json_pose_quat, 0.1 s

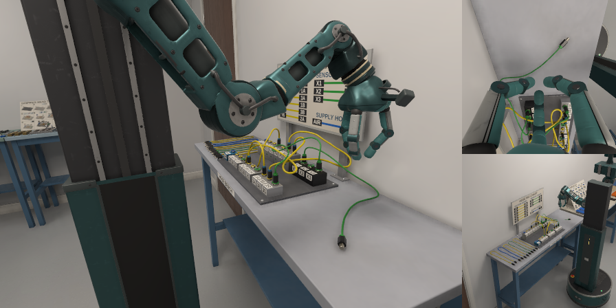R 54 496 1061, 3 1 -100, -56 -83 -2, 19, tips 0 -17 152, 15 9 152, -16 9 152. Base. Camera 439 64 1230, -91 30 -30, 33 94 -6
{"arm": {"position": [0.054, 0.496, 1.061], "rotation": [0.007, -0.956, 0.291, -0.013], "gripper": 0.019, "thumb": [0.000, -0.017, 0.152], "index": [0.015, 0.009, 0.152], "middle": [-0.016, 0.009, 0.152]}, "base": [0.000, 0.000, 0.000]}

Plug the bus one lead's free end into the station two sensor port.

{"arm": {"position": [0.060, 0.485, 1.041], "rotation": [-0.033, -0.964, 0.256, -0.065], "gripper": 0.018, "middle": [-0.015, 0.009, 0.152]}}
